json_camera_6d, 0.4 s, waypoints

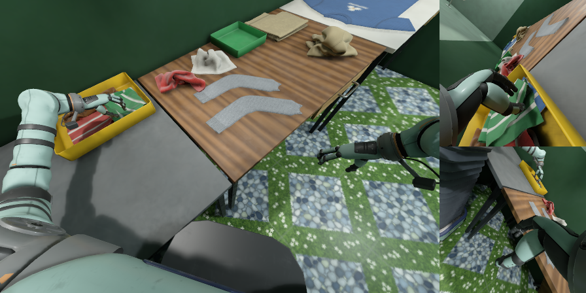R 336 54 465, 6 51 86, -92 -30 24, 61, tips 13 3 105, 18 77 106, 4 77 105. L -391 -137 624, 28 29 92, -67 74 -3, 27, tips 13 -20 105, 17 -59 105, 4 -59 106. Base. Head 14 49. Camera 1287, -5 -50 -86
{"right": {"position": [0.336, 0.054, 0.465], "rotation": [-0.382, 0.807, -0.451, -0.923, -0.303, 0.239], "gripper": 0.061, "thumb": [0.013, 0.003, 0.105], "index": [0.018, 0.077, 0.106], "middle": [0.004, 0.077, 0.105]}, "left": {"position": [-0.391, -0.137, 0.624], "rotation": [0.684, 0.609, -0.401, -0.673, 0.739, -0.026], "gripper": 0.027, "thumb": [0.013, -0.020, 0.105], "index": [0.017, -0.059, 0.105], "middle": [0.004, -0.059, 0.106]}, "base": [0.000, 0.000, 0.000], "head": [0.250, 0.848]}

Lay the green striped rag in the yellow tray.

{"right": {"position": [0.336, 0.054, 0.465], "rotation": [-0.382, 0.807, -0.451, -0.923, -0.303, 0.238], "gripper": 0.061, "thumb": [0.013, 0.003, 0.105], "index": [0.018, 0.076, 0.106], "middle": [0.004, 0.077, 0.105]}, "left": {"position": [-0.372, -0.135, 0.640], "rotation": [0.715, 0.582, -0.387, -0.639, 0.769, -0.024], "gripper": 0.026, "thumb": [0.013, -0.020, 0.105], "index": [0.017, -0.059, 0.105], "middle": [0.004, -0.059, 0.106]}, "base": [0.000, 0.000, 0.000], "head": [0.248, 0.848]}
